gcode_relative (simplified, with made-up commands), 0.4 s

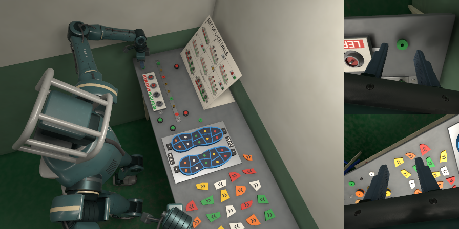R 350 -270 311, 0 0 -100, 0 100 0, 44. L 209 620 47, 0 0 -100, 0 100 0, 44. Base. Camera 317 -295 1156, 4 45 -89, 100 -4 3

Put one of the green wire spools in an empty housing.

T2 G91 G1 X-0.1 Y1.7 Z-23.8 A0.0 B0.0 C0.0 S31.2
